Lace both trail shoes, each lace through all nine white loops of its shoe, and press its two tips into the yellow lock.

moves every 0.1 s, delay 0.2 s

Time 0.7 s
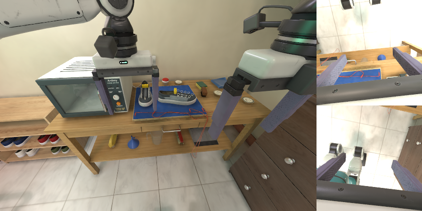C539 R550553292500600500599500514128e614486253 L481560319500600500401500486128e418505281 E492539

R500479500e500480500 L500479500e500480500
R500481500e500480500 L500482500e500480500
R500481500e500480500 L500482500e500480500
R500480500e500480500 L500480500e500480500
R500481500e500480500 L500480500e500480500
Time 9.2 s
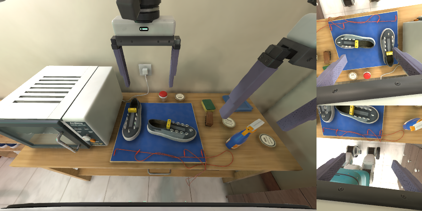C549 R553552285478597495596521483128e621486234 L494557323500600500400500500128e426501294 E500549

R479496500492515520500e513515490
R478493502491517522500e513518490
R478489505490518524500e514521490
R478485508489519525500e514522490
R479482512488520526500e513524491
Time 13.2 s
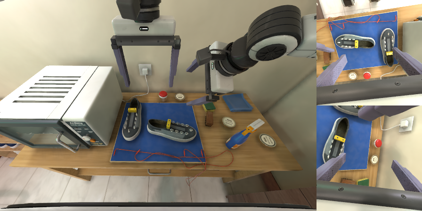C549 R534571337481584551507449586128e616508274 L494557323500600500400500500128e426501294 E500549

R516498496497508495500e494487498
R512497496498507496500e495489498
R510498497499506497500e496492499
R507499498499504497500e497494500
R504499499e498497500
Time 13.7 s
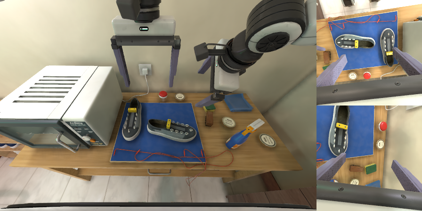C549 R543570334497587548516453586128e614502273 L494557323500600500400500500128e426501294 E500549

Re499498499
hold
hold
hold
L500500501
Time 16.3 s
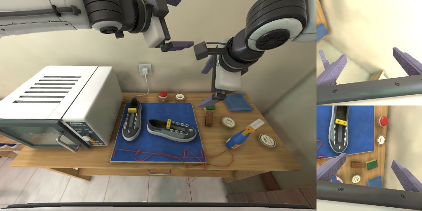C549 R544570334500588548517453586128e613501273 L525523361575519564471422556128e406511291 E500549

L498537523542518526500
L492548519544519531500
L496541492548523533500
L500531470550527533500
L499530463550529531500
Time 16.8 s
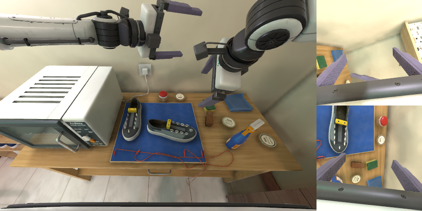C549 R544570334500588548517453587128e613501273 L529537359591519536533413464128e407512291 E500549

L493536465548531530500
L485540470546531530500
L478542476543532530500
L472541482540532529500
L466541489537532529500e498496497
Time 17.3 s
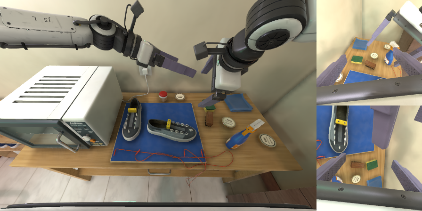C549 R544570334500588548517453586128e613501273 L524555343587548515522491403128e406508290 E500549

L461538495534532529500
L458534501530530528500
L456529505527529527500
L456524508524528527500e499495497
L456519512521526526500e500496498
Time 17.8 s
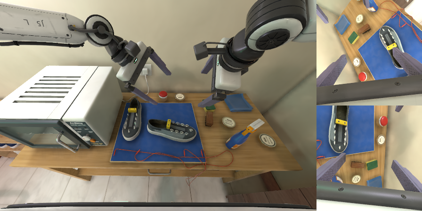C549 R544570334500588548517453586128e613501273 L503576339559580513453547426128e405505287 E500549

L457513514519523525500e500496497
L460508515516521524500e500496497
L464504514514519522500e501495498
L467502514511516519500e500495498
L471500513509513517500e500497498
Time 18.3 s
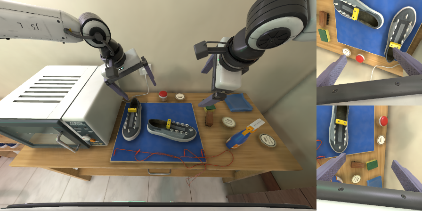C549 R544569334500588548517453586128e613501273 L478583347522593528406528480128e404502285 E500549

L475498512508511515500e500498499
L480497509506509513500e500497499
L485497507504507510500e500498499
L490498505503505507500
L494499503502502504500
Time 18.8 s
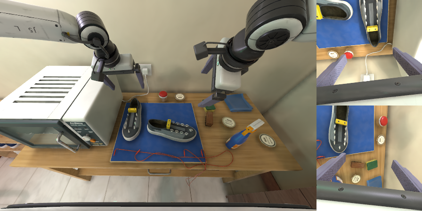C549 R544570334500588548517453586128e613501273 L465583353504593537400503503128e403501285 E500549

L498500501
L500500500500500500500
hold
hold
R486521498493501500460 L500520500500500500460
R471542497486501500460 L500539500500500500460
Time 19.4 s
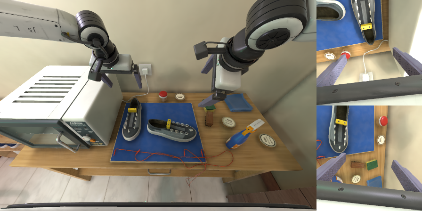C549 R544569334500588548517453586128e613501273 L463582354502592539400500505128e404501284 E500549

R465550497484500500460 L500547501500500500460
R466548496484500501460e464517533 L501544500
R467547495484500501471e463520531 L501543499500500500462e500527511
R466547495485500501500e462526529 L500540499e499528510
R466547496485500501500e463531525 L499526500
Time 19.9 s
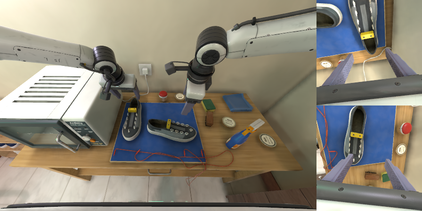C549 R527595332500598520518480596088e593509292 L464606353501592539400500505073e405512291 E500549

R469543496486500501500e464532520
R481526497491500500500
hold
hold
R501499500501500501500
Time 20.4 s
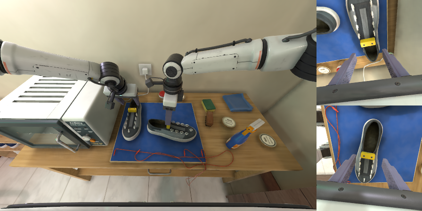C549 R514612330501600499518501598072e578521300 L464612353502592539400500505071e405516292 E500549

hold
hold
R500510499500501500500 L500510499500499500500
R501520498500502500500 L500520498500498499500
R502524498500503500500 L500525499500498500500
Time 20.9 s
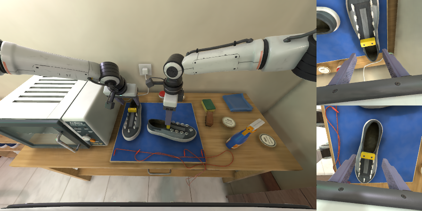C549 R514614330500600500519500598072e579522300 L464613353501592539400500504071e405517293 E500549

R501523498 L500523499500498500500e502517505
R500520499 L500519499e499518503
R500516500 L499515500e499515502
R500508501 L500508500
hold
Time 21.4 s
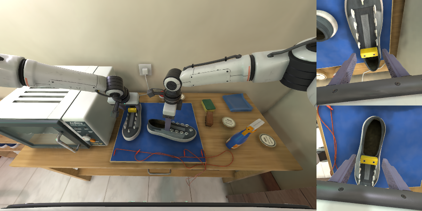C549 R515625329500600500522500598072e578527301 L464624352501592538400500501071e406524294 E500549

R500500500
R500500500500500500471 L500500500500500500472
hold
hold
hold
hold
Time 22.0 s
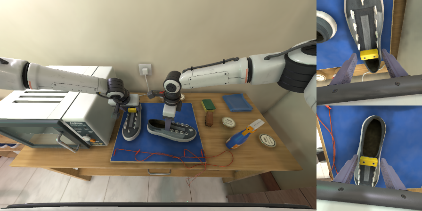C549 R515626329500600500522500598047e578529302 L464626353501592539400500501047e406526295 E500549

hold
L500500500500500500495
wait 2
R501492502501502500500 L502496500
R502484504501506500500 L503493500
R503483508500512500500 L507491501
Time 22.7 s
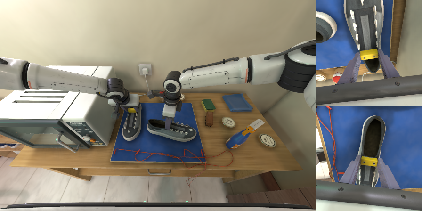C549 R515625329500600500523500597045e578528301 L464626352501592539400500501047e406526294 E500549

R504487512500518500500 L511492501
R505493516500524500500e497495500 L513494501
R507497518500527500500e495497501 L514497501
R508499518500528499500e495499501 L515499501
R509499519500529499500 L516499500
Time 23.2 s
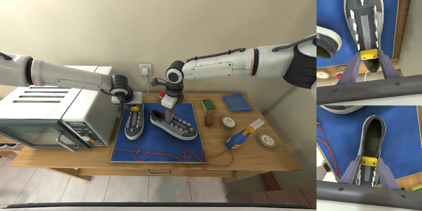C549 R518620337500600500558500582045e578525301 L469623353501592539400500501047e410525296 E500549

R509499519501529500500 L516499500
R509499518501529500500 L516499501
R509499518500529500500 L515499501
R509499517500528500500e495500501 L514499500
R509502515501525500500 L514500500
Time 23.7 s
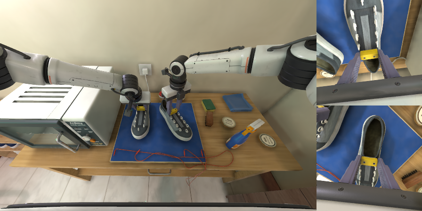C549 R523620347500600500593500538045e577527301 L478623353501592539400500501047e417526299 E500549

R508505513501522500500 L513502500
R506509509500517500500 L509504500
R503511505500511500500 L505504500
R501509502 L502504500
R501506500 L501502500
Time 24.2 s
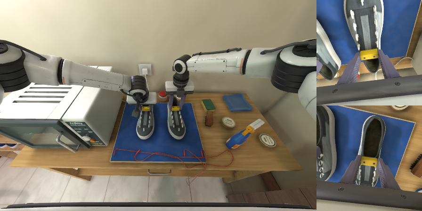C549 R526624353500600500600500500045e575530302 L484625354501592539400500501047e422528301 E500549

hold
R500500500 L500499499
hold
hold
R500500500500501500526 L499500500500500500524
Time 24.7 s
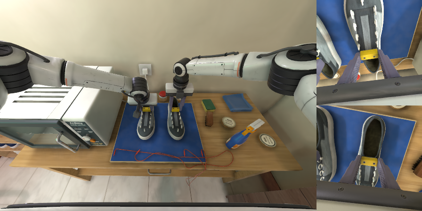C549 R526626354500600500600500500045e575531302 L484626354501592539400500501047e423529301 E500549

hold
R500500499500500500500
L500500500
hold
L500500500
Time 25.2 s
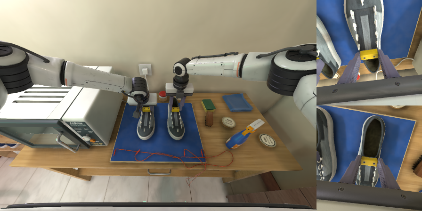C549 R526626354500600500600500500053e574531302 L484626354501592539400500501057e423529301 E500549

R500498501500498500460 L500498500500498499500
R500488501501486500460 L501489499498489491500
R500478500502473499460e506484497 L503479498495480483500
R500478495502467499500 L505478495493476481500
R501485490502467499460 L507483490492475481460
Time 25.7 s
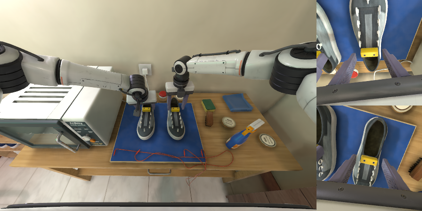C549 R526622354500600502599500515071e575530302 L484622354505593537401510489071e420528300 E500549

R503496483502467498500 L512493484491474482460
R504504477502467498500e516493495 L516501478490475482460
R504508474501467498500 L517504476489475482460
R504508474501467498500 L517504476489475482479e487510495
R503508474501468498500 L517503475487476483500e489508495
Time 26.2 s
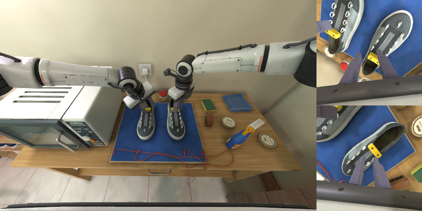C549 R528619344501600507565495576021e584524299 L492617344525593527431536438031e410531297 E500549

R503508474502468497500 L516503475486476484500
R504508473502467496500e512497495 L516503475484476485500
R504506474501467497500e509494496 L517502476484476485500
R504508474501468497500e508496496 L517504476483476485500
R504509474501468496500 L515503477484478486500
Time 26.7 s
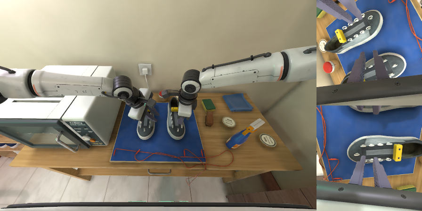C549 R530623330501599511513489599021e590523297 L500619332540590519474531408021e405536295 E500549

R504507474502467495500 L509501486490487491500
R504507474502467495500 L503500496497496497500
R503508474501468496500e503496498
R503508474501468495500e500498500
R504507474501468494500e506508499 L500500500500500500500
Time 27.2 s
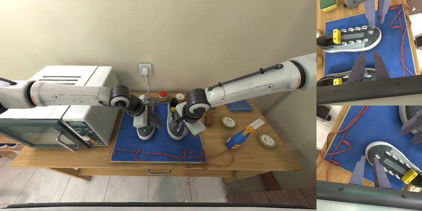C549 R532627314501599515446488583021e594521295 L505619324551585514503515401021e402541293 E500549

R504508473501468494500
R504508474502468494500e504510500
R503507474502467494500e503510501
R503508474501468494500e503513501
R504508476501470494500e503515500
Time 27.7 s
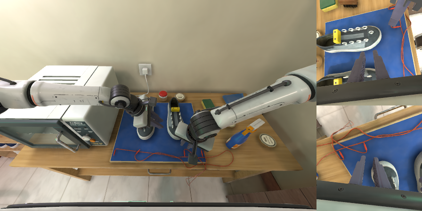C549 R534632300501598520406495534021e596526295 L505620324551585514503515401021e402541293 E500549

R502505485501482496500
R500501495500495499500
hold
hold
R501509510500499500492e504507499
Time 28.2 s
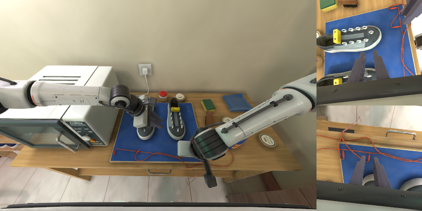C549 R535634293501598521400500506021e596530295 L505619324551585514503515401021e402541293 E500549

R501517519e508519497
R500518520e505518498 Le501502500
R500516517500499500500
R500514512
R500514506
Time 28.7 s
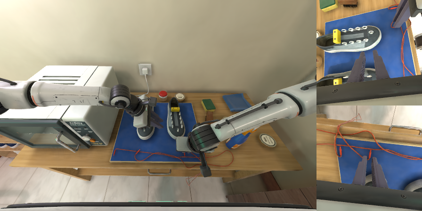C549 R535641300501598521400500505013e598536294 L505620324550585514503515401021e402542293 E500549

R500511503
R500508501e502512498
R500504500
hold
hold
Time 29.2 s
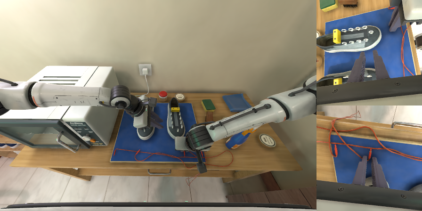C549 R535647303501598521400500504013e598541294 L505620324551585514503515401021e402542293 E500549

R500500500499500500487
hold
R500500500500500500500
hold
hold
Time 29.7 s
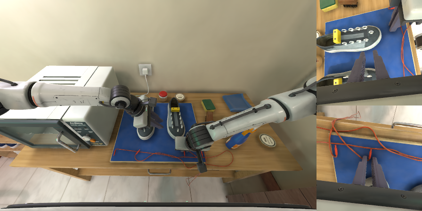C549 R535647303501598520400500504013e598541294 L505620324551585514503515401021e402542293 E500549

hold
hold
hold
R502487504498505501500
R505476509496511501500
R507480511493519502500
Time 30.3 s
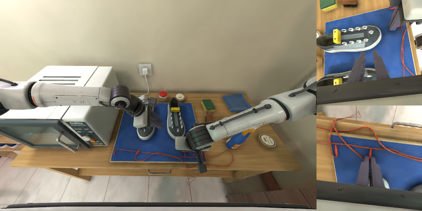C549 R535644304501598520400500507004e599539294 L505620324551585514503515401021e402542293 E500549

R507490512490526503500
R508496514489529503500
R508498514489529503500
R508498515489529503500
R508498516489529503500 L502500500501500501500
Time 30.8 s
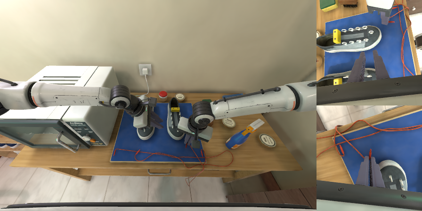C549 R539638310501600503412500547004e603536292 L505620324551585514503515401021e402542293 E500549

R508498516489530503500e503503498 L515502503506502503500
R507497516490530503500e503502498 L528503506511504505500
R507497516490529503500e501505499 L533502507513504505500
R507497516489529503500 L531503507514504505500
R506498516489529503500 L526507505512504505500
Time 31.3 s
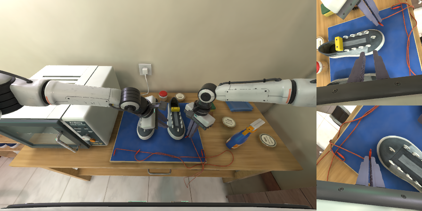C549 R543636319491598483452510587004e605538290 L513620326547586522498526403021e409542296 E500549

R503499516490528503500 L522510504510503505500
R496500514493521502500 L517510503509502503500
R490501510496512501500 L512509501507502502500
R492501505498506500500 L506505501504501501500
R497501502
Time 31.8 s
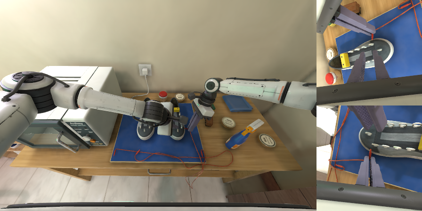C549 R543637327475593474497526596004e603545291 L526626328541583537489545411021e427547301 E500549

hold
hold
hold
hold
hold
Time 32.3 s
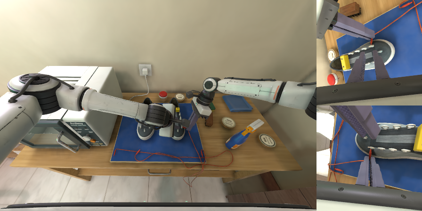C549 R542637328474593474499527596004e602545291 L527626328541583538489546412021e428547302 E500549

hold
hold
hold
hold
hold
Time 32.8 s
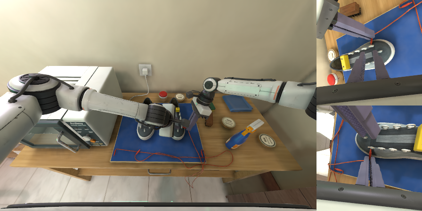C549 R542637328474593474499527596004e602545291 L527626328541583538489546412021e428547302 E500549

hold
hold
hold
hold
hold
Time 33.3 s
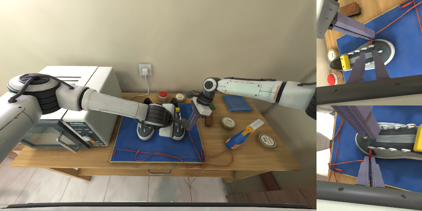C549 R542637328474593474499527596004e602545291 L527626328541583538489546412021e428547302 E500549

hold
hold
hold
hold
hold
